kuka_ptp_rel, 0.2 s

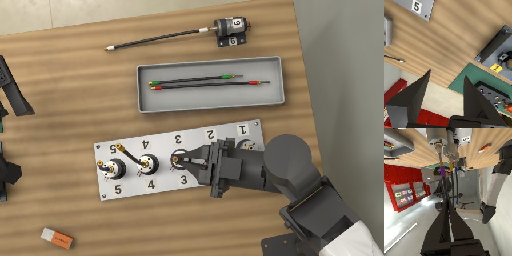R joints 25 -35 149 -6 46 -16, 285 -75 994, 33 92 -22, -95 32 -6, 5. L joints 12 18 81 69 89 25, 411 203 948, 19 -6 -98, -22 97 -10, 75. Camera 266 -93 1642, 10 -2 -99, -20 -98 0

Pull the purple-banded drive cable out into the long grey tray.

R: PTP_REL {A1 0.00, A2 1.98, A3 -0.35, A4 -2.92, A5 -0.23, A6 -0.03}
R: GRIP(1.4)
